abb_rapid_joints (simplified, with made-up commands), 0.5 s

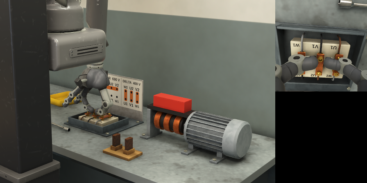R joints -25 56 8 113 -32 12 -37, 444 254 55, 0 3 -100, -4 100 3, 9, tips 0 -18 158, 30 125 157, 0 15 160, -30 124 157. Torso joints 941. Base. Camera -714 -910 573, 74 62 -26, 64 -77 1
MoveAbsJ [-25.1,56.4,8.1,113.4,-32.0,12.3,-37.3], v10, fine, tool0;
g_MoveTo 9.1;
Set_thumb [0.0,-17.7,158.4];
Set_index [30.3,124.6,156.8];
Set_middle [0.0,14.7,160.2];
Set_ring [-30.3,124.5,157.1];
Set_torso [940.8];
Set_base [0.0,0.0,0.0];

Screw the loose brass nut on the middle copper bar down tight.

MoveAbsJ [-23.3,56.7,10.1,113.0,-37.9,13.9,-45.0], v20, fine, tool0;
g_MoveTo 0.5;
Set_thumb [0.0,-10.8,158.4];
Set_index [30.3,124.8,156.6];
Set_middle [0.0,10.2,160.2];
Set_ring [-30.3,124.5,157.0];
